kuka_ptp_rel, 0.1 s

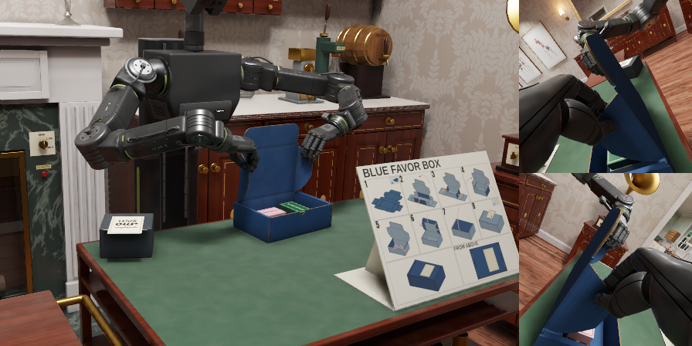R joints 45 45 -39 100 110 -71 -42, 468 -106 182, -16 40 -90, 17 91 38, 0, tips 12 36 103, 15 46 105, 2 44 105, -11 43 103, -23 42 91. L joints 80 57 -89 101 140 -50 -59, 466 116 180, -15 -40 -90, -18 91 -37, 0, tips 12 -36 102, 17 -47 104, 3 -45 105, -11 -46 103, -23 -45 92. Torso joints 694. Base. Camera 1627 -1029 556, -74 62 -26, 63 77 4

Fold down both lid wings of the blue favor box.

R: PTP_REL {A1 2.68, A2 -1.46, A3 -3.18, A4 -4.73, A5 2.56, A6 -1.73, A7 -2.84}
R: SET_index({index_x 0.2, index_y -0.3, index_z -1.1})
R: SET_middle({middle_x 0.6, middle_y -1.1, middle_z -1.3})
L: PTP_REL {A1 -0.63, A2 -2.74, A3 0.30, A4 -4.53, A5 1.31, A6 -3.35, A7 -2.25}
L: SET_index({index_x -0.5, index_y -1.5, index_z 1.1})
L: SET_ring({ring_x -0.2, ring_y 1.7, ring_z -1.4})
